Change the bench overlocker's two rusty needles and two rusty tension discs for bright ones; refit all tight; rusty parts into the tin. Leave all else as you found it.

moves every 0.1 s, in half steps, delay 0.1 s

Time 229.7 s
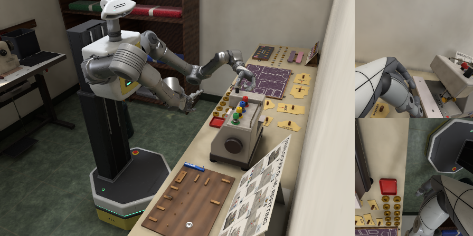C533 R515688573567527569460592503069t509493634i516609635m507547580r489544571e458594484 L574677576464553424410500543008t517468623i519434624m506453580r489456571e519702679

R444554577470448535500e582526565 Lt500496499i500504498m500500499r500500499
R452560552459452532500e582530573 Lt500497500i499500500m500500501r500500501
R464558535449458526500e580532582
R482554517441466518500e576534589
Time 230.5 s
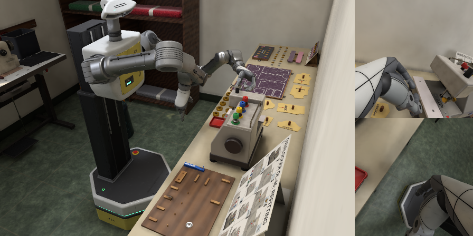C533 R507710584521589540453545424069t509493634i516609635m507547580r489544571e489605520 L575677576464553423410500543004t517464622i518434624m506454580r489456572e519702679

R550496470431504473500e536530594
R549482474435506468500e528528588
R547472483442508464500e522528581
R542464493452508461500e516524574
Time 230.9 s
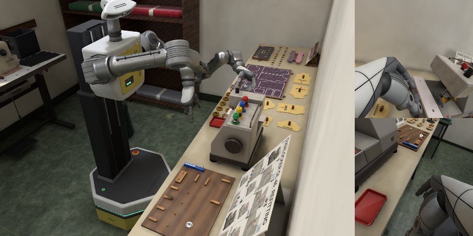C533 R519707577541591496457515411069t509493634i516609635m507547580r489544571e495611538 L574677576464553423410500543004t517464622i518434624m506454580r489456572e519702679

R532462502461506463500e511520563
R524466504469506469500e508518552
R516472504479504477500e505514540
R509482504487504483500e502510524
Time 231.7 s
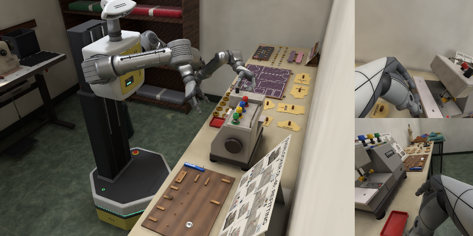C533 R526699578562573471455503411069t509493634i516609635m507547580r489544571e497614551 L574677576464553423410500543004t517464622i518434624m506454580r489456572e519702678

hold
hold
hold
R497498497
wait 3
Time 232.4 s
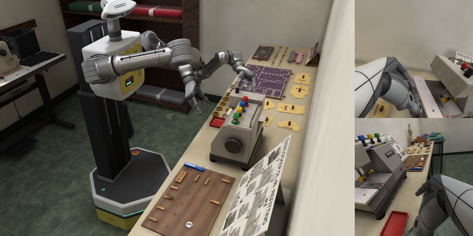C533 R526699577562573471455503411069t509493634i516609635m507547580r489544571e497614550 L574677576464553423410500543004t517464622i518434624m506454580r489456572e519702678

R511520493e500498515
R524544487e501508520
R529554486500498500500e505530511
R531556485
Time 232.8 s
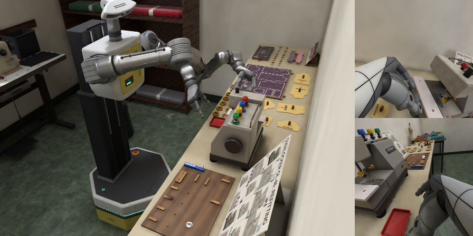C533 R531707575562573471455503411069t509493634i516609635m507547580r489544571e497617553 L574677576464553423410500543004t517464622i518434624m506454580r489456572e519702678

R529548486
R524540487
R520532490
R518524491
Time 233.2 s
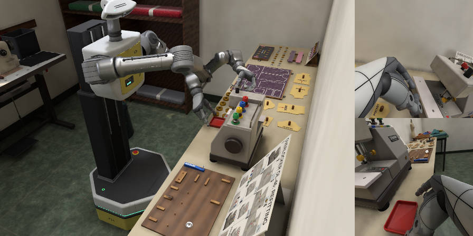C533 R537716573562573472455503411069t509493634i516609635m507547580r489544571e498624554 L574677576464553423410500543004t517464622i518434624m506454580r489456572e519702678

R511512493
hold
hold
hold
hold
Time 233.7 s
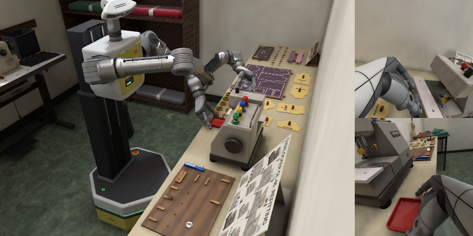C533 R539718572562573472455503411069t509493634i516609635m507547580r489544571e498626553 L574677576464553423410500543004t517464622i518434624m506454580r489456572e519702679

Rt500501500i500496501
Rt501505500i500493501
hold
Ri500496500
Rt500504500i500497500
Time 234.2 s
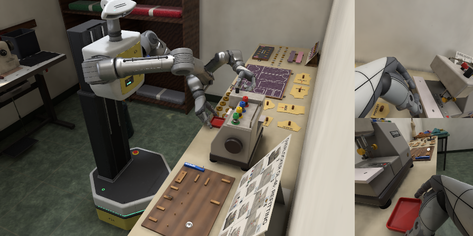C533 R539718572562573472455503411061t510498634i516602636m507547580r489544571e498626553 L574677576464553423410500543004t517464622i518434624m506454580r489456572e519702678

Rt501504500i500497500
Rt501504500i500497500
Rt501504500i500497500
Rt501504500i500497500
Rt501505500i500497500
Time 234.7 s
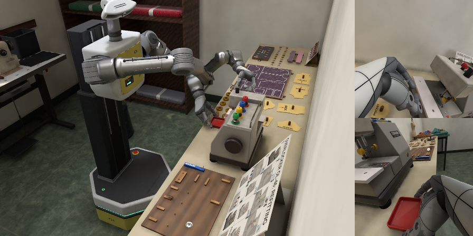C533 R539718572562573472455503411054t511503634i516598636m507547580r489544571e498626553 L575677576464553423410500543004t517464622i518434624m506454580r489456572e519702678

Rt500501500i500501500
Rt500506500i500494500m500500499r500500499
Rt500513500i501487500m500500496r500500497
Rt500518500i501481500
Rt500517500i501483500m500500497r500500497
Rt501519499i501481499m500500497r500500497
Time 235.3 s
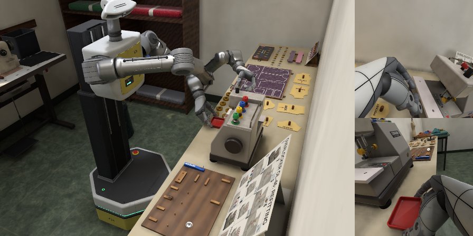C533 R539718572562573472455503411050t511505634i516596636m507547577r489544569e498626553 L574677576464553423410500543004t517464622i518434624m506454580r489456572e519702678

Rt501519499m500500497r500500497
Rt501519499m500500497r500500497
Rt501520499m500500497r500501497
Ri501482500m500500497r500497499
